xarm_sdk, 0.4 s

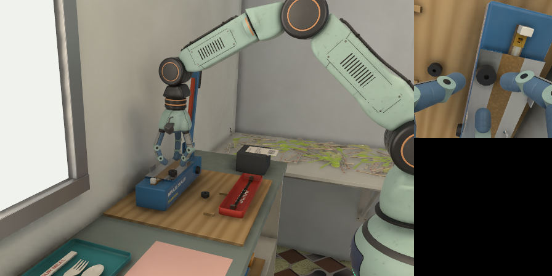R 562 -3 135, 2 -1 -100, 96 -27 2, 41, tips 0 -29 147, 25 14 147, -25 14 146. Base. Camera 171 836 456, 32 -91 -27, -94 -34 3
arm.set_servo_cartesian([562.4, -3.4, 135.1, 178.6, 0.4, 74.5])
arm.set_gripper_position(246)
arm.move_thumb(0.0, -28.9, 146.6)
arm.move_index(24.6, 14.3, 146.5)
arm.move_middle(-24.6, 14.3, 146.3)
base.move(0.0, 0.0, 0.0)

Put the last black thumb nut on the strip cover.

arm.set_servo_cartesian([505.5, -34.6, 150.7, 171.1, 2.1, 97.1])
arm.move_index(24.4, 14.3, 146.6)
arm.move_middle(-24.9, 14.7, 146.6)
base.move(0.0, 0.2, 0.0)
